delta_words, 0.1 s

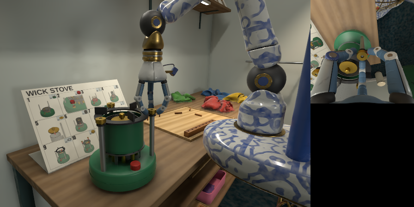R -9 170 584, 0 100 -1, 13 -1 -99, 31, tips 0 -24 147, 20 12 146, -20 12 146. Base. Camera 394, 0 25 97, 100 -1 0

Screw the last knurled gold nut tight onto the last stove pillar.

R right 0 ccw 29 open 1t500500500i500500500m500500500 B500500500
